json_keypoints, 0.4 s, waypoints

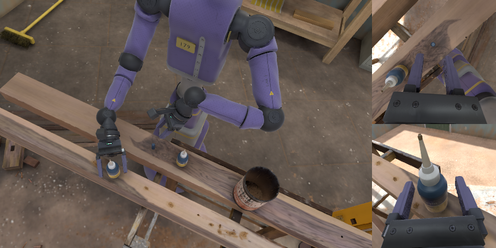R 487 -65 966, 78 59 -21, 61 -80 0, 62. L 310 11 1005, 33 -38 -86, -75 -66 0, 30. Camera 693 169 1760, -50 -11 -86, -41 91 12
{"right": {"points": [393.9, -135.9, 991.5, 462.4, -32.3, 966.3, 511.9, -97.3, 966.4]}, "left": {"points": [269.3, 56.1, 1108.9, 290.7, -5.6, 1005.1, 328.3, 27.3, 1005.4]}}

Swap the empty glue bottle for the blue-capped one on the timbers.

{"right": {"points": [369.9, -154.2, 1004.8, 438.4, -50.5, 979.6, 488.1, -115.6, 979.7]}, "left": {"points": [269.6, 56.3, 1109.1, 290.3, -5.8, 1005.5, 327.9, 27.1, 1005.3]}}
